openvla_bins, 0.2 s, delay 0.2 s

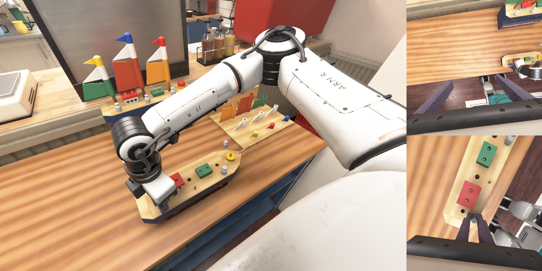R -118 191 462, 0 72 70, 73 48 -49, 19. L -422 -35 79, 0 72 69, 84 -37 38, 128. Base. Head -32 44. Camera 547, 0 -72 -69

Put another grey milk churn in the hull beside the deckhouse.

128 128 128 127 129 129 0 128 128 128 128 128 128 255 128 128 128 128 128
